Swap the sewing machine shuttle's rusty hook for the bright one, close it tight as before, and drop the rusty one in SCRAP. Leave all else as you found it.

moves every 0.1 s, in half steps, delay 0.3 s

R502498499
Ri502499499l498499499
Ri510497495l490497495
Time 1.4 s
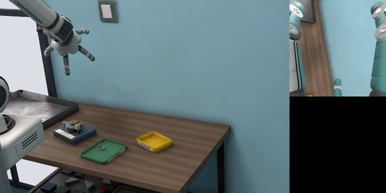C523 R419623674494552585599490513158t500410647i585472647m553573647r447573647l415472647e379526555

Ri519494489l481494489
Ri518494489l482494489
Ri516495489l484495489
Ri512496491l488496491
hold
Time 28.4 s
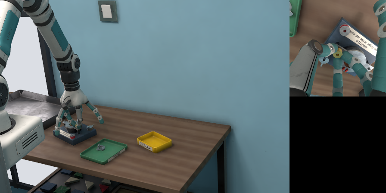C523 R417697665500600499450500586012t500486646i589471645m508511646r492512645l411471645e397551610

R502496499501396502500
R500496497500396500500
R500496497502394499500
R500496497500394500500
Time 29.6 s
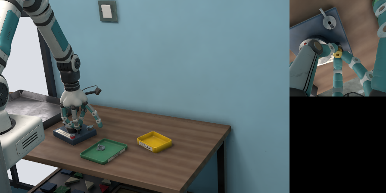C523 R417697665500600500447500415012t500486646i589471645m508511646r492512645l411471645e397551610

Rr504495497
R502496499
hold
hold
Rt500505498m498495497r502497498
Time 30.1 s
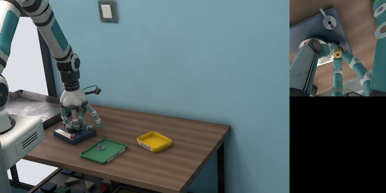C523 R417697665500600500447500415013t500486646i589471645m509511646r492512646l411471645e397551610

R502496499500502500500t500501500m500499500r500499500
R502496499500506500500t500499500m500501500r500501500
R502496499500512500500r500501500
R502498499500530500500t500499499m501500499r499501499
R500498497502550499500t500498499m501500499
R500498497502574499500t500498500m501501499r498501499
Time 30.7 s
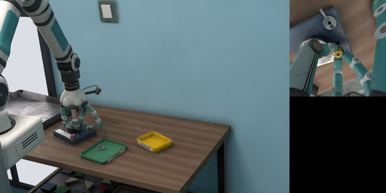C523 R417697666500600500445500416016t500485647i589471646m510513647r491513646l411471645e397551610

R500498497500594500500
R500498497501604502500r500500501
R500498497500606500500t500499500i506498497l494498497
R502498496500604500500i513496492m500501501r500500501l486495492
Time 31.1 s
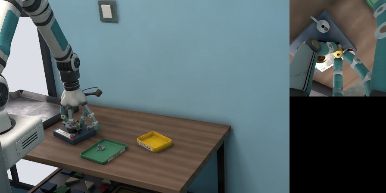C523 R417696666501600500419501441019t500483645i589471646m511514646r490514646l411471645e397551610

R502500499500604500500t500498501i515495491l484495491
R502500499500606500500i513496491r499501500l485495490
R500498497500606500500i512496491l489497491
R500498497500604500500i509497493l494498495
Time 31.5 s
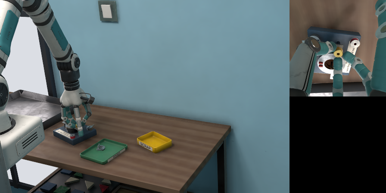C523 R417696666500600500401500515020t500482646i594469643m511515646r490515647l406469642e397551610

R500498497500604500500
R500498497500604500500l496499496
R500498497501606502500i502500498
R502498499501606502500l497499497
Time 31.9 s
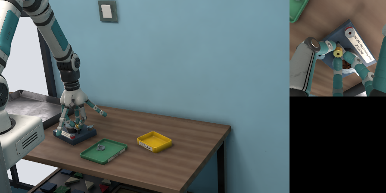C523 R417696666500600499440501580023t500481647i610464632m511515647r489516647l392465633e397551610

R502498499500604500500i502499498
R500498497500604500500i503499497
R500498497500604500500l496499496
R502498496500604500500i501499498l497499497
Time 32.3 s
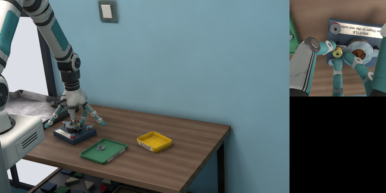C523 R417696666499600500515500599023t500481647i611464631m511515647r489516647l391465633e397551610

R502498499500606500500
R502498499500606500500i502499498
R500498497500604500500i502500498
R500498497500604500500
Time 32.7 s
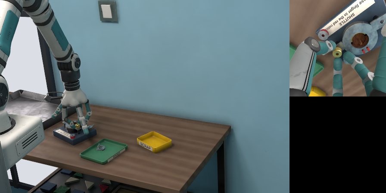C523 R417696666500600500580500560023t500481647i612464630m511515647r489516647l389464631e397551610

R500498497502604499500i502499498
R502498499502606499500i502499498
R500498497500606500500i504499496
R502498499500604500500
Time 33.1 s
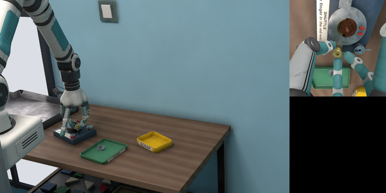C523 R417696666500600500599500486023t500481647i610464632m511515647r489516647l389464631e397551610

R502498499500604500500i503499497
R500498497500604500500i502499498
R500498497500606500500
R500498497500586500500i503499497
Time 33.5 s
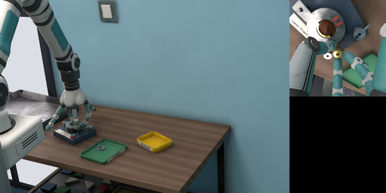C523 R417696666500600500560500420023t500481647i611464631m511515647r489516647l389464631e397551610

R500498497500544500500
Ri502499498
hold
hold
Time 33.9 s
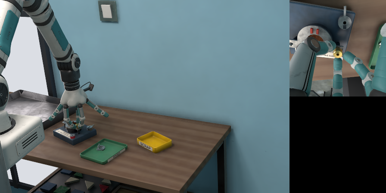C523 R417696666500600500491500400023t500481647i611464631m511515647r489516647l389464630e397551610

hold
hold
R500500497
hold
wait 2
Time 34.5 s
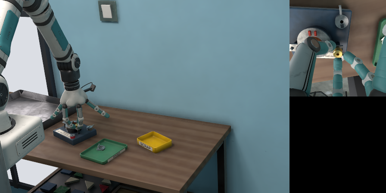C523 R417696666500600500486500401023t500481647i613463629m511515647r489516647l388464630e397551610

Rt500504500m498497500r502497500l499500499
R502498499502498499500t500505500m497496500r503496500
R502498499502494499500t500506500m497495500r503496500
R500498497500488500500t500503500m498498500l498499498
R502500499500470500500t500504497i499501501m498497497r502497497l498499498
R502500499501450502500t500508495i496502503m495494495r504494496l501500501
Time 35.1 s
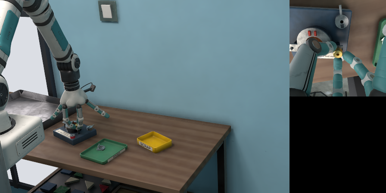C523 R417697666500600500487500401018t500484647i613463629m510514647r490514647l389464631e397551610

R502498499501424502500t500510493i493502506m495491493r506493494l505502504
R500498497500406500500i493502506m495492495l508502506
R500498497500398500500i495502504m496491495r506493495l507502505
R502496499500396500500t500509495i497501502m496492496l506502505
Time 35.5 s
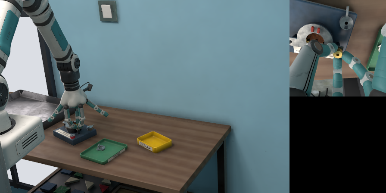C523 R417697666500600500509500400014t500486646i611464631m508513646r491512646l389464631e397551610

R502496499500394500500i497501502l506502504
R502496499500394500500i497501502r506494496l506502504
R502496499500396500500i496501503
R502496499501396502500t500510495l505502503
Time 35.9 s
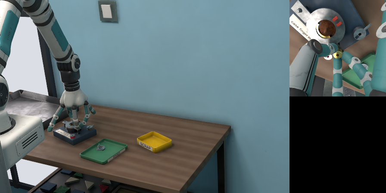C523 R417697665500600500573500432013t500486646i602467639m508512646r491512646l397466637e397551610

R500496497501394502500
R503498497500394500500i501500499l505502503
R502498499500396500500
R502496499500396500500
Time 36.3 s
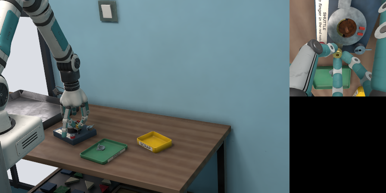C523 R417697666500600500600500504013t500486646i599468641m508512646r491512646l403468641e397551610

R502496499500394500500
R502498499500394500500
R502498499500396500500
R502496499500396500500
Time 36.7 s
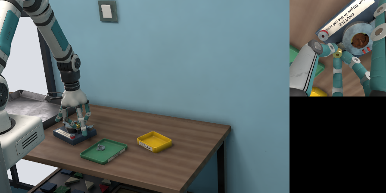C523 R417697665500600500568500573013t500486646i596469643m508512646r491512646l408470644e397551610

R502496499500394500500
R502498499500394500500
R502498499501396502500
R500496497501396502500
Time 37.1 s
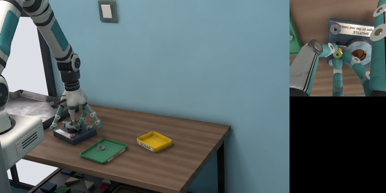C523 R417697665500600499497501600013t500486646i595469643m508512646r492512646l408470644e397551610

R500496497500394500500
R502498499502394499500
R502498499500396500500
R502496499500396500500
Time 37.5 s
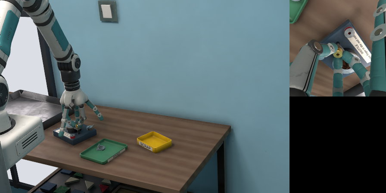C523 R417697665500600500427500568013t500486646i595469643m509512646r492512646l408470644e397551610

R500498497500394500500m495491494r504494496l501500500
R500498497500394500500
R502498499500396500500
R502498499501396502500m495491495l502501501
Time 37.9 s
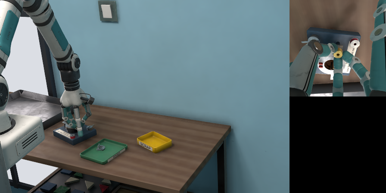C523 R417697666500600499400500497013t500486646i595469643m509512647r492512646l408470644e397551610

R502496499501414502500
R500496497500456500500
R500498497500488500500
hold
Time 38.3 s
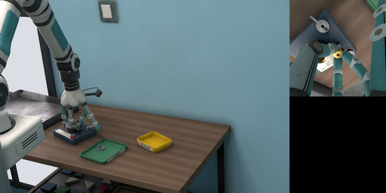C523 R417697666500600500432500427013t500486646i595469643m509512646r492512646l409471644e397551610

hold
Rt500505497i503499498m497495497r503496498
R502498499500502500500t500501500i501500500m500499500r500499500
R502498499500506500500t500499500m500501500r500501500
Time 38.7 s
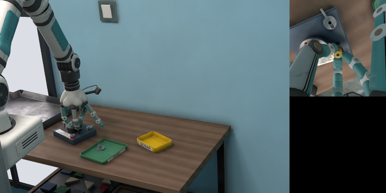C523 R417697665500600500447500415013t500486646i595469643m509512646r491512646l410471645e397551610

R502498499502514499500m501501500r500501500
R500498497502530499500t500499499r500501499
R500498497500550500500i499500500m501501499r499501499
R502498499500574500500t500496500i503499498m502502500r498502500l496499498
R503498497500594500500i502499499m501502500
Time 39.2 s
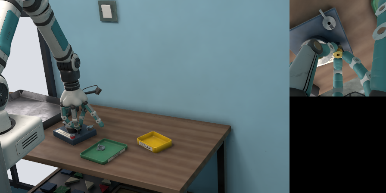C523 R417696666500600500443500418016t500485646i595469643m510514647r491514647l410471645e397551610

R500498497501604502500t500498500i503499498r499500500
R500498497501606502500i508497495l490496494
R500498497500604500500i510497493l487495492
R500498497500604500500t500499501i509497493r500500501l487495491
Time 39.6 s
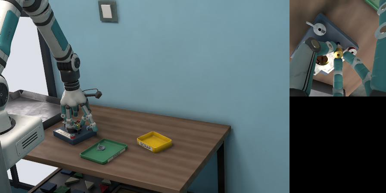C523 R417696666501600500410500457021t500482646i597469642m511515647r490515646l408471644e397551610

R500498497500604500500l490497492
R502498499500606500500i507497493
R502500499500606500500i507498494l496499497
R500500497500604500500
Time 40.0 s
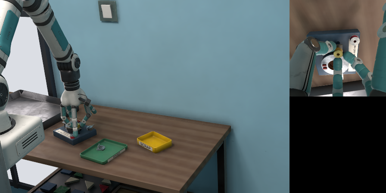C523 R417696666500600500406500534022t500481646i605466636m511516647r489515646l395466636e397551609

R500498497500604500500l496499497
R500498497500604500500l496498496
R502498499500604500500l496499496
R502498499500606500500
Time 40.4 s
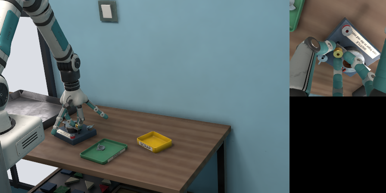C523 R417697666500600500457500590023t500480647i612464630m511516647r489515647l392465634e397551610

R500498497501606502500l496499497
R500498497501604502500
R502498496500604500500l498499497
R502498499500604500500l499499499
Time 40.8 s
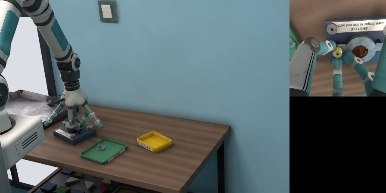C523 R417696666500600499533500594023t500480647i613464629m511516647r489515647l390464632e397551610

R500498497500606500500
R500498497500606500500
R500498497500604500500
R502498499500604500500
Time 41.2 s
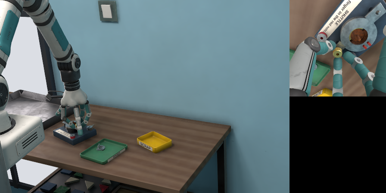C523 R417696666500600500590500543023t500480647i613464629m511516647r489515647l387463629e397551610

R502498499500604500500
R500498497500604500500
R500498497502606499500
R500498497502606499500
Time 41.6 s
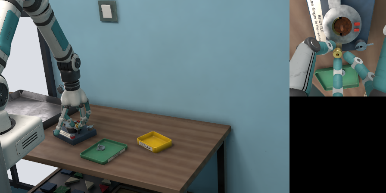C523 R417696666500600500594500467023t500480647i613464629m511516647r489515647l387463629e397551610

R500498497500604500500
R502498499500604500500
R502498499500586500500
R500498497500544500500
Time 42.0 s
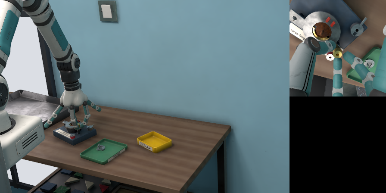C523 R417696665500600500543500410023t500480647i613464629m511516647r489515647l387463629e397551609

R500498497500512500500
hold
hold
Rt500504500m498497500r502497500
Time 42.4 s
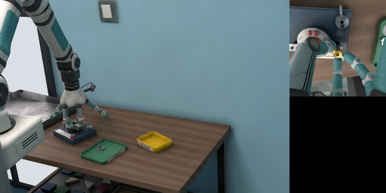C523 R417696665500600500487500401023t500480647i613464629m511516647r489515647l387463629e397551609

R502500499500496500500t500506500m497496500r503495500
R502500499500492500500t500506500m497496500r504495500
R500498497500488500500t500502499m499499499r501498499
R500498497500472500500t500504497i499500501m498497497r503496496l501501501
R502498499500450500500t500507495i495501504m496495496r505494495l505502504
